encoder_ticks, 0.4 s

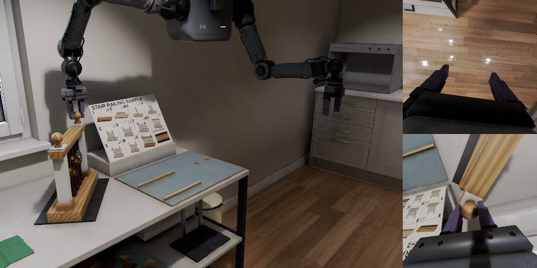R joints -20 101 -111 102 41 1 -97, -141 -606 327, 1 0 -100, 4 -100 0, 36. L joints 22 4 8 80 2 -102 -11, 550 331 326, 0 0 -100, 0 100 0, 94. Torso joints 750. Camera 1301 -1176 698, -71 64 -30, 67 74 0
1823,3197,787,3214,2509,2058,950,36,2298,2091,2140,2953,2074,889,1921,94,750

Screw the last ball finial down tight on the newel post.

1862,3198,754,3214,2506,2059,1525,26,2298,2091,2140,2953,2074,889,1921,94,750
